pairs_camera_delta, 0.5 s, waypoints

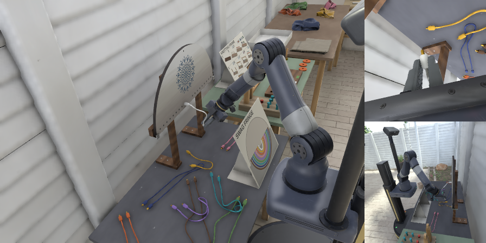R 117 12 1450, -57 67 47, 53 74 -41, 13. Base. Camera 1040, -10 -81 -57

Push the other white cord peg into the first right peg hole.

position x=+20 y=-36 z=-28 rotation rx=+20.2 ry=-16.9 rz=-20.4 grip=-13 | base forward=+0 left=+0 turn_left=+0.0
